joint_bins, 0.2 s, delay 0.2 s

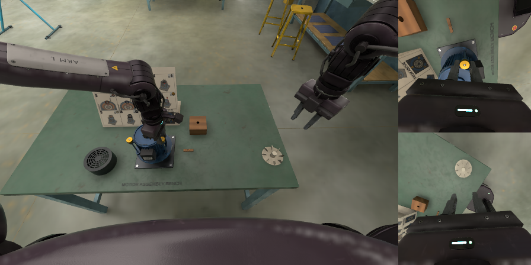R joints 144 59 -143 110 -79 22 9, 439 -348 1080, 0 0 -100, -85 -53 0, 38. L joints 114 28 -128 105 -59 13 -125, 465 134 959, 0 0 -100, -95 32 0, 24. Torso joints 781. Base. Camera 128 -4 1480, 57 -2 -82, -3 -100 0

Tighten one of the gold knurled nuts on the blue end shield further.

128 128 128 128 128 128 128 87 128 128 128 128 128 128 128 81 128 128 128 128
